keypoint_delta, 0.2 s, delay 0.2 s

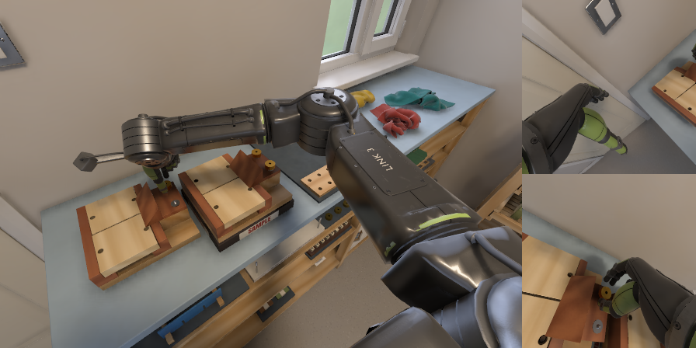R -242 418 415, 0 100 4, -39 -4 92, 35, tips 16 22 124, 24 72 125, 6 72 126, -10 41 63, -22 39 57. L -499 196 177, 1 100 0, 45 -1 -89, 96, tips 15 12 123, 21 -106 124, 4 -106 125, -13 -107 122, -28 -104 102. Base. Camera 512, 0 69 73, 100 0 0

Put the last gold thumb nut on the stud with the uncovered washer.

R549454515502501495498500503t499500500i499500499m500501500r500500502l500500501 L500499500501499500501499500t500499500 B500500500
